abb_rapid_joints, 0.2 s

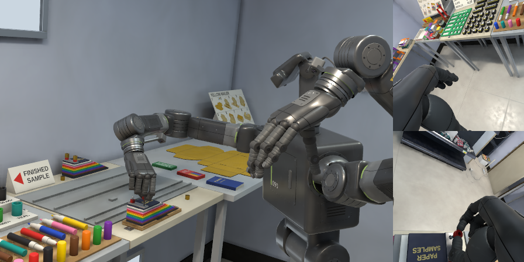R joints 99 43 -87 92 125 -69 -58, 476 -101 82, 1 8 -100, -21 98 7, 2, tips 18 34 106, 19 58 108, 7 44 64, -10 42 58, -22 42 52. L joints 19 112 24 87 110 -89 6, 382 494 354, 0 0 -100, -100 0 0, 96, tips 15 12 123, 21 -106 124, 4 -106 125, -13 -107 122, -28 -104 102. Torso joints 211. Base. Camera 788 1195 556, -32 -93 -19, -95 31 10
T_ROB_R: MoveAbsJ [99.5,43.0,-87.3,92.5,125.0,-68.7,-58.1], vmax, fine, tool0;
T_ROB_R: g_MoveTo 2.2;
T_ROB_R: Set_thumb [17.6,34.0,106.0];
T_ROB_R: Set_index [18.7,57.8,107.7];
T_ROB_R: Set_middle [6.5,44.4,64.2];
T_ROB_R: Set_ring [-9.8,41.6,57.7];
T_ROB_R: Set_little [-21.9,41.7,52.3];
T_ROB_L: MoveAbsJ [19.5,112.1,24.0,87.4,110.1,-88.8,6.5], vmax, fine, tool0;
T_ROB_L: g_MoveTo 96.0;
T_ROB_L: Set_thumb [15.0,12.0,123.1];
T_ROB_L: Set_index [21.1,-105.6,124.2];
T_ROB_L: Set_middle [4.0,-106.2,125.3];
T_ROB_L: Set_ring [-12.6,-106.9,121.5];
T_ROB_L: Set_little [-28.2,-104.4,102.2];
Set_torso [211.4];
Set_base [0.0,0.0,0.0];

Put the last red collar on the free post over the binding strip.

T_ROB_R: MoveAbsJ [99.0,43.0,-87.4,92.5,124.7,-68.4,-58.3], vmax, fine, tool0;
T_ROB_R: g_MoveTo 0.3;
T_ROB_R: Set_thumb [17.9,36.4,104.4];
T_ROB_R: Set_index [19.2,54.6,106.0];
T_ROB_R: Set_middle [6.6,44.0,64.5];
T_ROB_R: Set_ring [-9.9,41.8,57.6];
T_ROB_R: Set_little [-21.7,41.7,52.1];
